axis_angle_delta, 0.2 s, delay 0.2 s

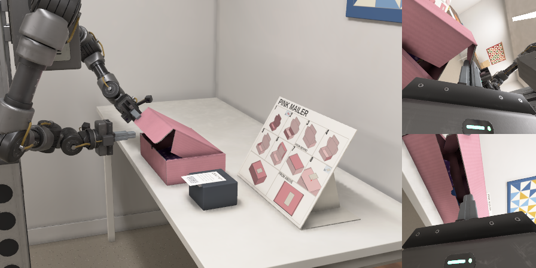R 302 -12 916, 99 15 -3, 3 0 100, 0. L 362 129 933, 3 -100 0, -63 -2 78, 2. Base. Camera -32 -1623 1412, 33 90 -29, 94 -34 1

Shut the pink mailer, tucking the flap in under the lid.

left position: 0.1 0.0 -0.1; rotation: 0.16 -0.99 0.01 2.1; gripper: 0.3
base: 0.0 0.0 0.0
